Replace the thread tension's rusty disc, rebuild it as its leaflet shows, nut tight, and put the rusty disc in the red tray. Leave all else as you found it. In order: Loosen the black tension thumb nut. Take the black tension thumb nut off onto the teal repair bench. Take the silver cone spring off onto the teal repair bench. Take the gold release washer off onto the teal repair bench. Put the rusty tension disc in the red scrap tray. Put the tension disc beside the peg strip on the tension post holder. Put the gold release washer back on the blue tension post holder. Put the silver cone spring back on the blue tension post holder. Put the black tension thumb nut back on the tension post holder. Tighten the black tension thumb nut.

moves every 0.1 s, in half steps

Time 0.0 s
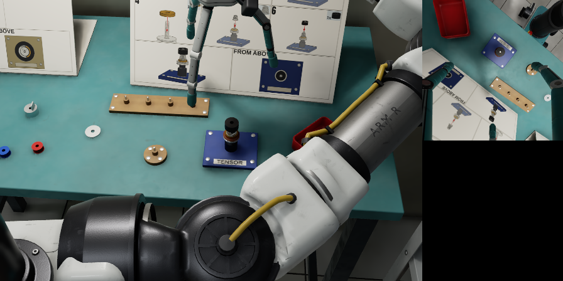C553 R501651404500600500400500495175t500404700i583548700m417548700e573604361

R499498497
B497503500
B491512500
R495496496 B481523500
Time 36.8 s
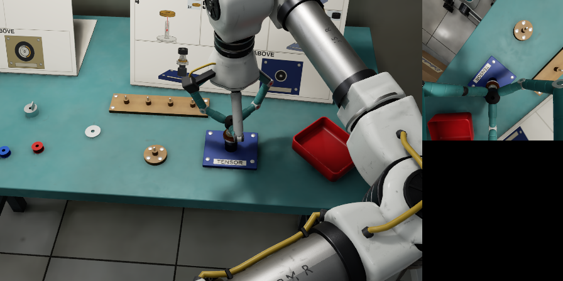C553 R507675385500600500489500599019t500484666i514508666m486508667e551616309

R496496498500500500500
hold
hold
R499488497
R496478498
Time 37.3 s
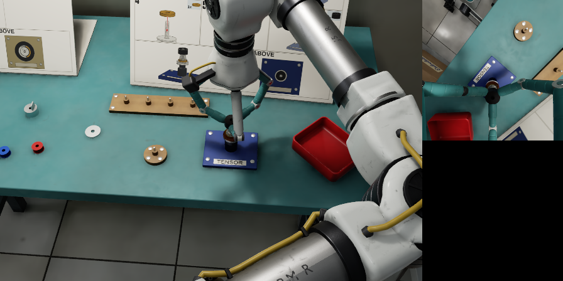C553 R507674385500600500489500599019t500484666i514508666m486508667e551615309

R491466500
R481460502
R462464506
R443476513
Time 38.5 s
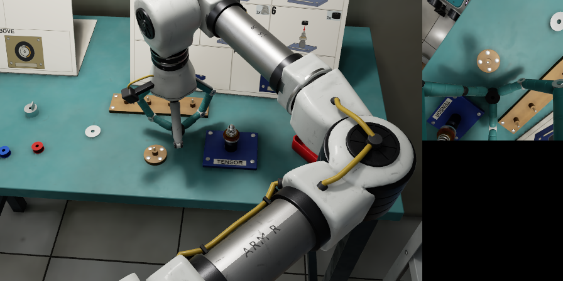C553 R482688392500600500489500599019t500484667i514508666m486508666e541618325

R495534497
R496524498t500506497i492495495m508496495
Rt500502499i497498499m503498499
Rt500499500i500500501m499500500
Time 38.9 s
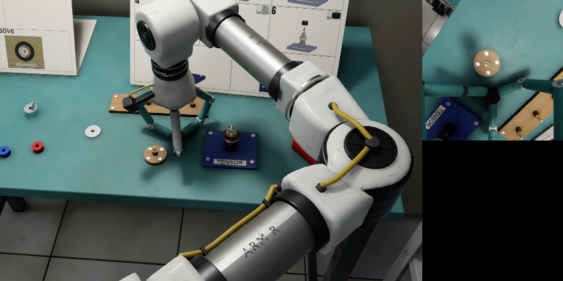C553 R481693392500600500489500599020t500484667i515508667m486508667e541620326

Rt500499500i501501500m499501500
Rt500498500i502501500m499501500
R499498497t500498500m498501500
Rt500496500i503502500m497502500
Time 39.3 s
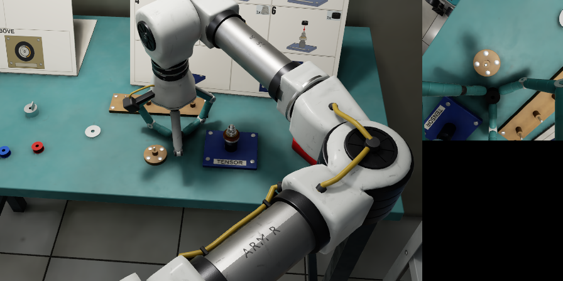C553 R481693392500600500489500599025t500481667i517509667m484510667e541620325

hold
Rm498501500
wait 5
R496498498
hold
hold
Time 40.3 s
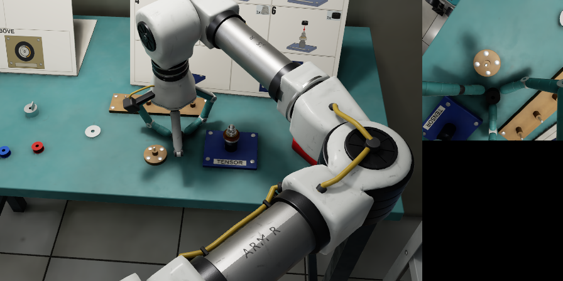C553 R481693392500600500489500599031t500478667i519511667m481511667e541620325

R498486499
R499474497
R502452496
R507436494t500503500i498499500m502499500
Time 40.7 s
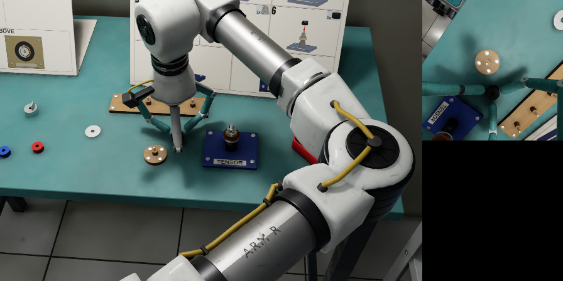C553 R482688392500600500489500599031t500478667i519511667m481511667e541619325

R524416491t500501500m501499500
R542402487t500504498i495497498m504497498
R567398481t500500501i500500501m500500501
R583406475t500502499i498499499m502499499
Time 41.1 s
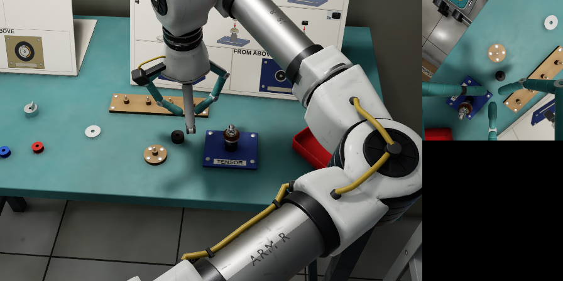C553 R489673390500600500489500599025t500481667i516509667m484510667e543615322

R592434475t500501501i500500501m501500501
R590466474t500502499i498499499m502499499
R575500478t500503499i495497499m504497499
R557522483t500500501i500500501m500500501
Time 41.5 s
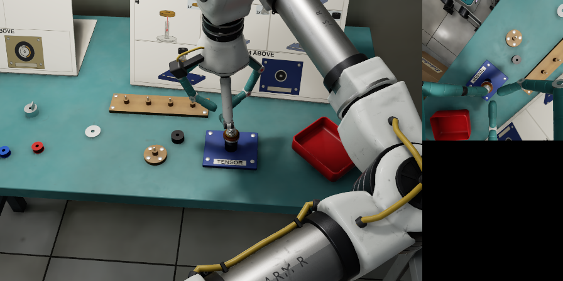C553 R504668386500600500489500599018t500484666i512507666m487508666e549614313

R532538489e516510472
R514544493i503502501e507506486
R504542497
R499538497m499500500
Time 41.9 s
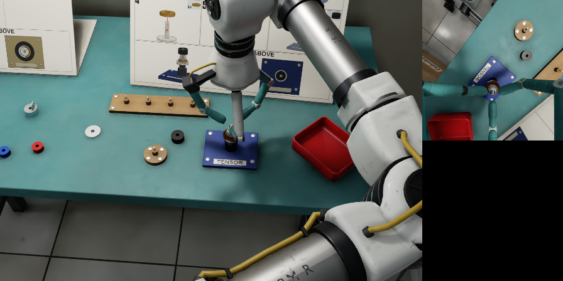C553 R507675385500600500489500599022t500483668i515509667m485509667e551615309

R496530498
R496522498
hold
hold
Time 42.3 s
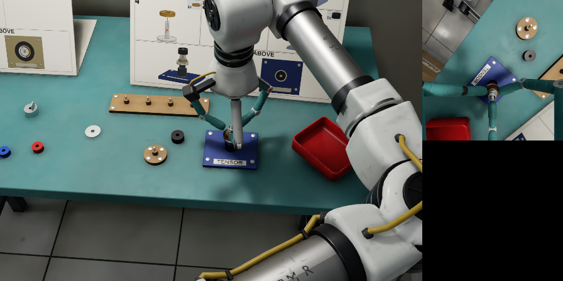C553 R507679385500600500489500599023t500483668i515509667m484509667e551617309

R499500497
Rt500503500i498499500m502499500
Rt500505500i496497500m504498500
Rt500505500i496497500m504498500
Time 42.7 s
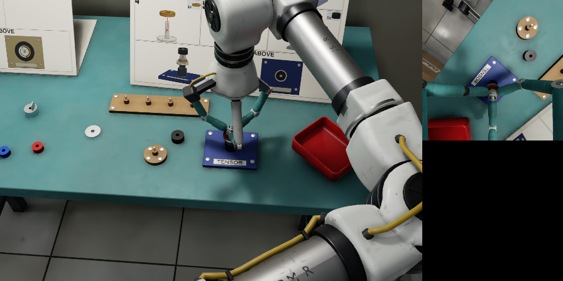C553 R507680385500600500489500599016t500487668i513507667m487507667e551617309

Rt500505500i496498500m504498500
Rt500501500i499500500m504498500
Rt500502498i497499498m502499498
Rt500504497i495497497m504498497
Rt500503498i496498498m503498498
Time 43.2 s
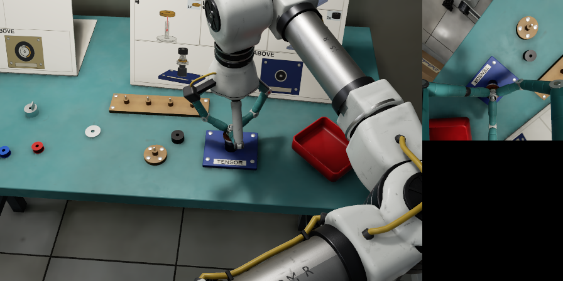C553 R507680385500600500489500599013t500488667i512507667m488507667e551617309

hold
hold
R498488499
R498478499
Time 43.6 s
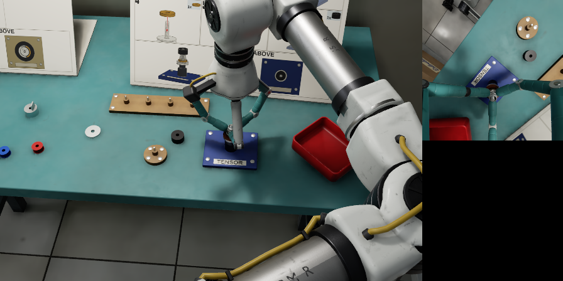C553 R507680385500600500489500599013t500488667i511507667m488507667e551617309

R496464498
R496454498
R502448501500502500500
R509446504500504500500
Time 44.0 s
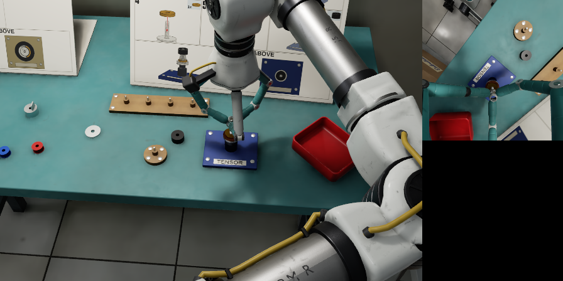C553 R507673386500600500489500599012t500489667i511507667m488507668e551615309

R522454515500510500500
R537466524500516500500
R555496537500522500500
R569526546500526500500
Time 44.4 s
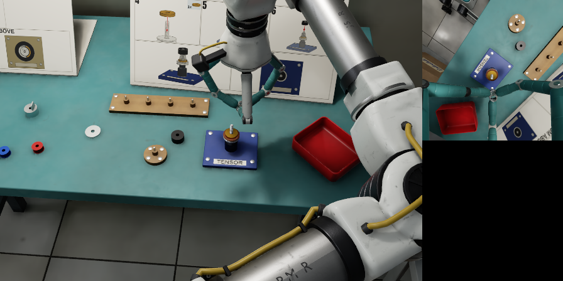C553 R512668389500600500497500600012t500489667i511507667m488507668e550614311

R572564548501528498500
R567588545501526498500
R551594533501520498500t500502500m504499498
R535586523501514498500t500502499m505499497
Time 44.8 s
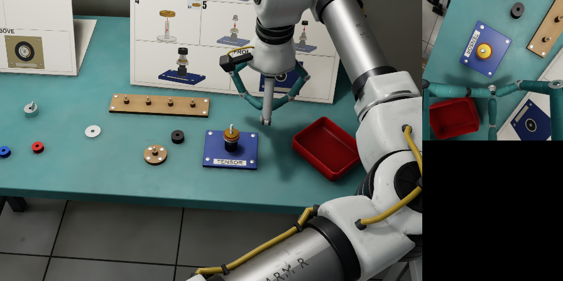C553 R524680397500600499511501599008t500490666i509505666m491506666e549617312

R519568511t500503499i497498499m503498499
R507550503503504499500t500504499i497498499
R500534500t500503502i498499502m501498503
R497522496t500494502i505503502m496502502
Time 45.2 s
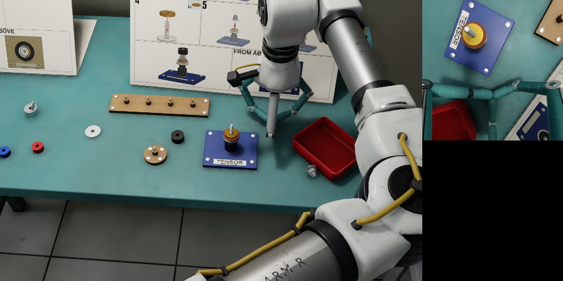C553 R526690399500600500515500599001t500494667i506504666m493504666e549620312

Rt500488501i509505501m491505501
Rt500490500
hold
hold
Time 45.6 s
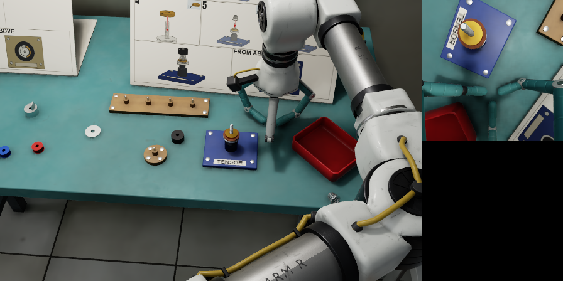C553 R526692399500600500515500599022t500482668i515508667m485509667e549621312

hold
hold
hold
hold
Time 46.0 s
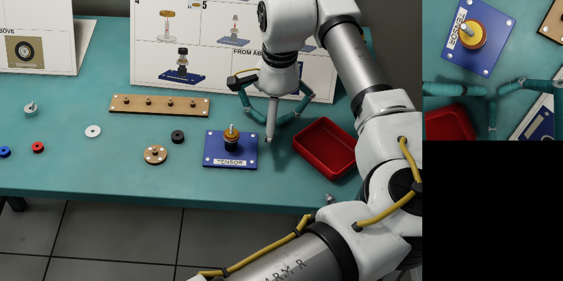C553 R526692399500600500515500599023t500482668i515509667m485509667e549621312

hold
hold
hold
hold
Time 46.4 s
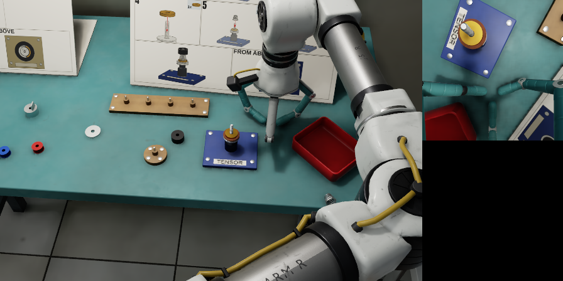C553 R526692399500600500515500599023t500482668i515509667m485509667e549621312

hold
R498488499
R500476496e500490504
R507464486500502500500e505486494
R516458470500504500500
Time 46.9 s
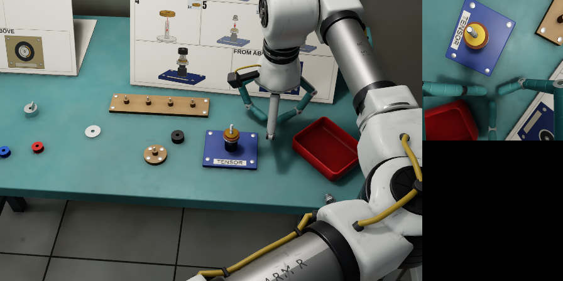C553 R527689398500600500515500599023t500482668i515509667m485509667e550620312

R533456445500506500500
R547458420500508500500
R561466400500510500500
R569472393500512500500
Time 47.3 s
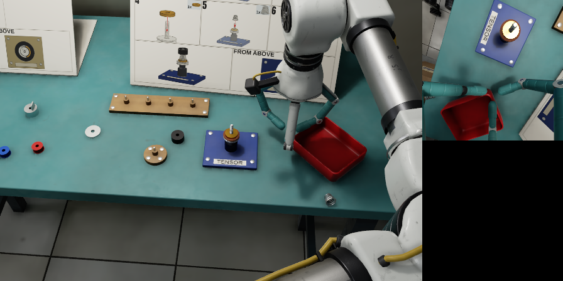C553 R535683386500600501520499598023t500482668i515509667m485509667e555618301

R571484388500514500500
R571494388498514499500
R567504392497512501500
R559510404497510501500
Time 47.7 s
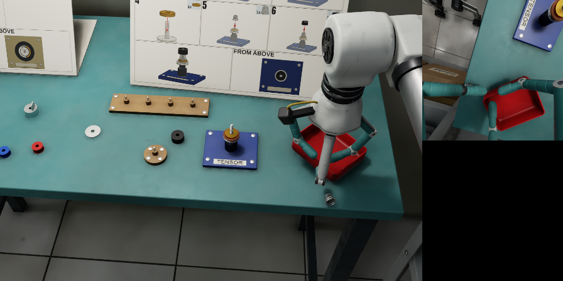C553 R547682368500600501527499596023t500482668i515509667m485509667e560619282

R545510424497508501500
R529508448500506500500
R514504471
hold
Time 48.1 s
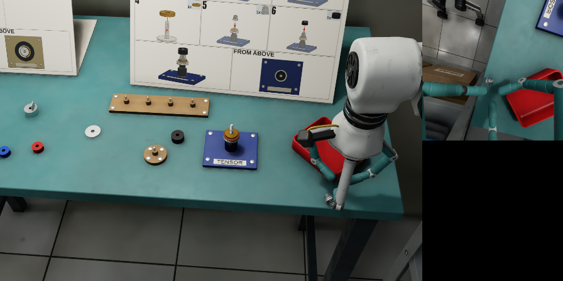C553 R552684359500600501530499595023t500482668i515509667m485509667e561620271

hold
hold
hold
R495496496498510499500t500496500i504503500m496502500
R493496492498522499500
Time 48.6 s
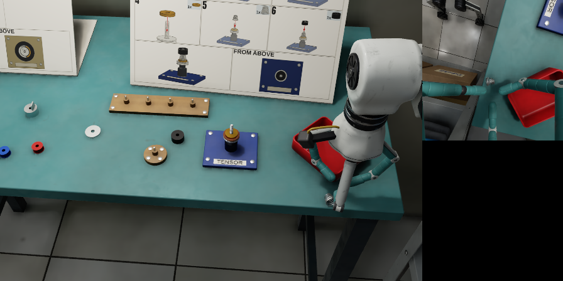C553 R552684359500600500533500594028t500479668i517510667m482510667e561620270

R486500487500542500500t500497500m497502500
R484504483500554500500
R484512483500554500500
R485516489500542500500
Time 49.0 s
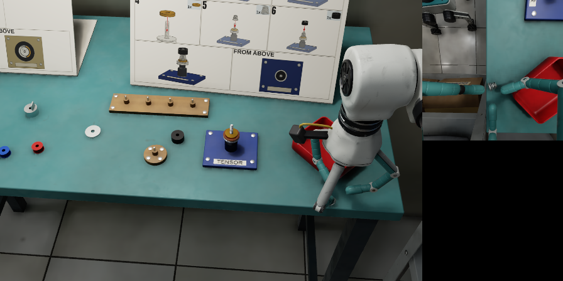C553 R550685357500600500558500582032t500478668i519512667m481511667e561620269

R490522493500524500500
R495526496
R497526496
R497524496
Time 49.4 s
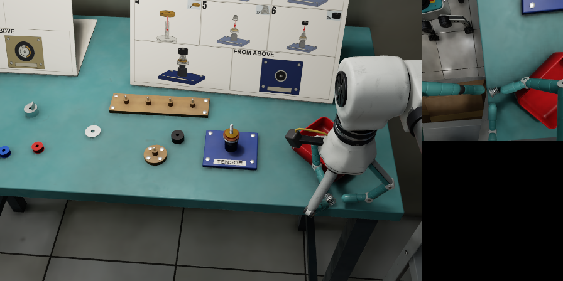C553 R549690356500600499563500577032t500478668i519512667m481511667e561620268

R499516497
R499512497t500503500i498498500m502499500
Rt500505500i496497500m504498500
Rt500505500m504498500
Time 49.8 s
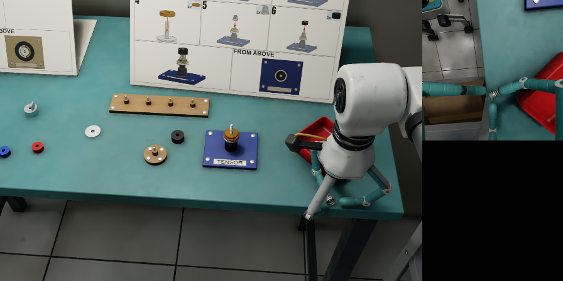C553 R549692356500600500563500577024t500482668i516509667m483510667e561620268

Rt500505500i496498500m504497500
Rt500505500i496498500m504497500
Rt500502500i496497500m504498500
Rt500499499i501500500m504498500
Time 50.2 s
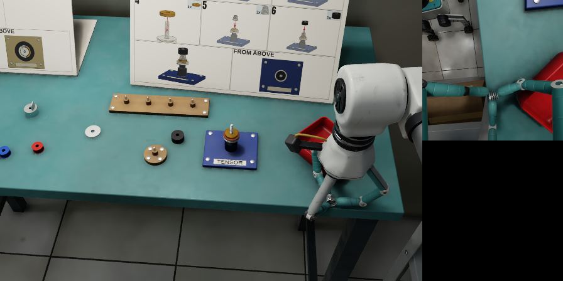C553 R549693356500600500563500577017t500485668i513508668m488507668e561620268

Rt500502499i499499499m501500500
Rt500505497i497498497m502499498
Rt500506497i494496497m503498497
Rt500504498
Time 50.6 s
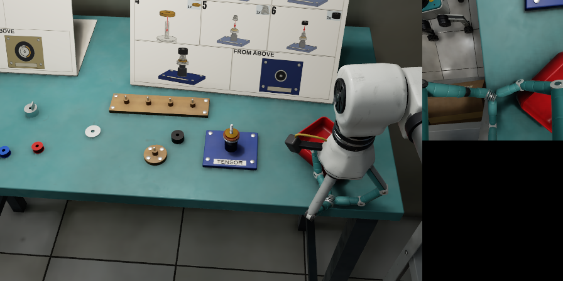C553 R549693356500600500563500577011t500489666i510507666m490506666e561620268

Rt500502500i499498500m501499500
hold
Rt500501500
Ri498499499
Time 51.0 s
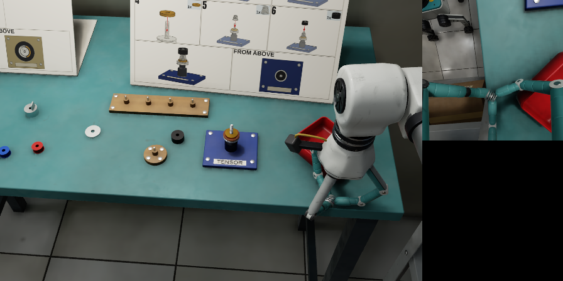C553 R549693356500600500563500577011t500489666i511506667m490506666e561620268

Rt500502499i497499499m503499499
hold
R493494501500502500500
R484488506
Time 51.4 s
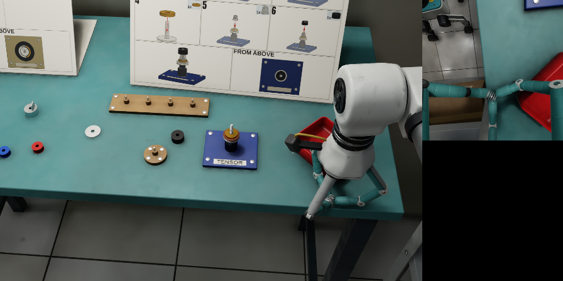C553 R549692356500600500564500577010t500489666i511506667m490506666e561620268

R469480514500508500500
R453474524500516500500
R438468537500526500500i497499499
R427464551500536500500m503498498
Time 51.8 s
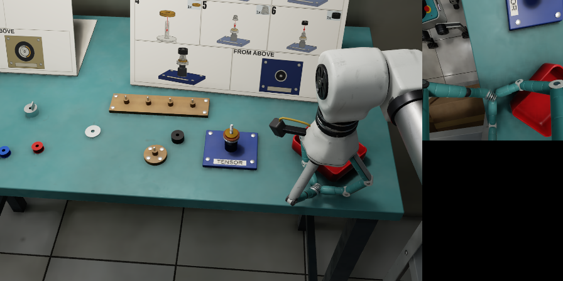C553 R542689361500600500571500571010t500489666i510507667m490506666e561620273

R426464562500548500500
R432466572500560500500m504498498
R445470578500572500500e484492590
R456476583501584498500t500502499i496498498e478490587
